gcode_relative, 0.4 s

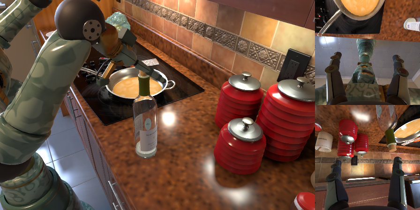R 363 -410 369, 67 21 -71, -30 95 0, 83, tips 0 -51 96, 0 50 97. L 358 -12 357, 0 0 -100, 0 -100 0, 83, tips 0 50 96, 0 -49 97. Camera 176 -777 586, 42 69 -59, 86 -51 1

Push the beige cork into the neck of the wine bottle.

T1 G91 G1 X-2.7 Y-5.6 Z-0.2 A0.2 B-0.4 C0.0 S83.2
T1 M100 (thumb) 0.0 1.4 0.5
T1 M100 (index) 0.0 -1.1 -0.6
T2 G91 G1 X0.3 Y0.3 Z-0.1
